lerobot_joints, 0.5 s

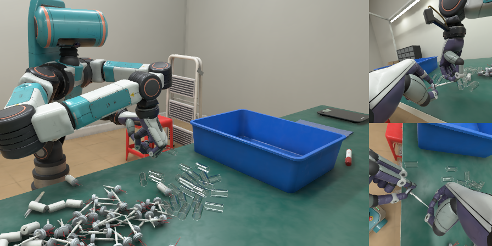R joints 78 74 -52 118 90 -97 38, 443 -302 49, -53 3 -85, 85 12 -52, 0, tips 17 41 103, 20 51 102, 6 34 80, -8 29 72, -17 28 67. L joints 105 -1 -106 125 8 -94 137, 440 -227 64, 41 -59 -70, -86 -1 -50, 3, tips 15 -32 122, 16 -65 123, 7 -35 86, -8 -31 77, -18 -32 69. Torso joints 178. Camera 603 -1140 413, -4 95 -29, 100 6 3
{"right_j1.pos": 77.8, "right_j2.pos": 73.6, "right_j3.pos": -51.7, "right_j4.pos": 118.1, "right_j5.pos": 90.5, "right_j6.pos": -97.1, "right_j7.pos": 37.6, "right_grip.pos": 0, "right_thumb_x.pos": 17.4, "right_thumb_y.pos": 41.4, "right_thumb_z.pos": 102.8, "right_index_x.pos": 20.5, "right_index_y.pos": 51.3, "right_index_z.pos": 102.1, "right_middle_x.pos": 6.4, "right_middle_y.pos": 33.9, "right_middle_z.pos": 79.9, "right_ring_x.pos": -7.7, "right_ring_y.pos": 29.4, "right_ring_z.pos": 72.5, "right_little_x.pos": -16.9, "right_little_y.pos": 28.0, "right_little_z.pos": 66.5, "left_j1.pos": 105.1, "left_j2.pos": -1.3, "left_j3.pos": -106.3, "left_j4.pos": 124.9, "left_j5.pos": 7.7, "left_j6.pos": -94.4, "left_j7.pos": 137.3, "left_grip.pos": 3, "left_thumb_x.pos": 15.3, "left_thumb_y.pos": -32.2, "left_thumb_z.pos": 122.3, "left_index_x.pos": 15.5, "left_index_y.pos": -65.1, "left_index_z.pos": 122.6, "left_middle_x.pos": 6.6, "left_middle_y.pos": -35.4, "left_middle_z.pos": 85.9, "left_ring_x.pos": -8.5, "left_ring_y.pos": -31.2, "left_ring_z.pos": 77.3, "left_little_x.pos": -18.0, "left_little_y.pos": -31.9, "left_little_z.pos": 69.5, "t1.pos": 178.3}

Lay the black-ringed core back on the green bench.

{"right_j1.pos": 77.8, "right_j2.pos": 73.2, "right_j3.pos": -51.7, "right_j4.pos": 118.5, "right_j5.pos": 90.4, "right_j6.pos": -97.3, "right_j7.pos": 38.5, "right_grip.pos": 0, "right_thumb_x.pos": 18.0, "right_thumb_y.pos": 43.9, "right_thumb_z.pos": 101.6, "right_index_x.pos": 21.1, "right_index_y.pos": 48.7, "right_index_z.pos": 100.2, "right_middle_x.pos": 6.4, "right_middle_y.pos": 33.9, "right_middle_z.pos": 80.0, "right_ring_x.pos": -8.1, "right_ring_y.pos": 28.9, "right_ring_z.pos": 69.9, "right_little_x.pos": -15.6, "right_little_y.pos": 29.1, "right_little_z.pos": 67.3, "left_j1.pos": 105.1, "left_j2.pos": -1.3, "left_j3.pos": -106.3, "left_j4.pos": 124.9, "left_j5.pos": 7.7, "left_j6.pos": -94.4, "left_j7.pos": 137.3, "left_grip.pos": 3, "left_thumb_x.pos": 15.3, "left_thumb_y.pos": -32.7, "left_thumb_z.pos": 122.1, "left_index_x.pos": 15.5, "left_index_y.pos": -64.1, "left_index_z.pos": 122.6, "left_middle_x.pos": 6.6, "left_middle_y.pos": -36.0, "left_middle_z.pos": 86.5, "left_ring_x.pos": -8.6, "left_ring_y.pos": -31.0, "left_ring_z.pos": 76.0, "left_little_x.pos": -17.1, "left_little_y.pos": -32.1, "left_little_z.pos": 69.1, "t1.pos": 178.3}
